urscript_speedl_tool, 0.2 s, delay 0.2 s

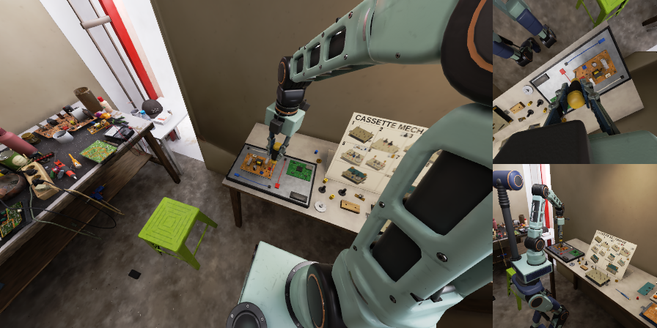R 106 458 395, -3 100 -1, -76 -1 64, 28. Base. Camera 1462, 0 80 60, 100 0 0

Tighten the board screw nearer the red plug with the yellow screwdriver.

speedl(in_tool([0.004, 0.011, 0.000, -0.05, 0.01, 2.12]), a=5)
rq_move(220)
set_base([0.000, 0.000, 0.00])
